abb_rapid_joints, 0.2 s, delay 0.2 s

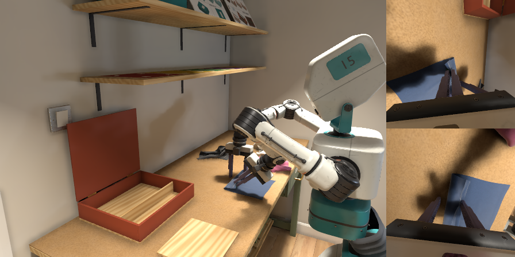R joints 112 26 -114 89 112 -75 -34, 497 -112 18, 0 5 -100, -100 -1 0, 63. L joints 122 8 -120 126 53 -66 39, 458 -16 35, 70 -16 -69, 70 1 71, 6. Torso joints 212. Base. Camera 30 1109 596, 49 -83 -25, -86 -51 -1
T_ROB_R: MoveAbsJ [111.7,26.2,-113.6,88.9,112.0,-74.9,-34.4], vmax, fine, tool0;
T_ROB_R: g_MoveTo 63.0;
T_ROB_L: MoveAbsJ [122.2,7.6,-120.3,125.9,53.4,-66.0,39.3], vmax, fine, tool0;
T_ROB_L: g_MoveTo 6.5;
Set_torso [211.8];
Set_base [0.0,0.0,0.0];

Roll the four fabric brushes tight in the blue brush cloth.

T_ROB_R: MoveAbsJ [111.7,26.4,-113.7,89.3,111.8,-74.7,-34.2], vmax, fine, tool0;
T_ROB_R: g_MoveTo 59.0;
T_ROB_L: g_MoveTo 6.9;
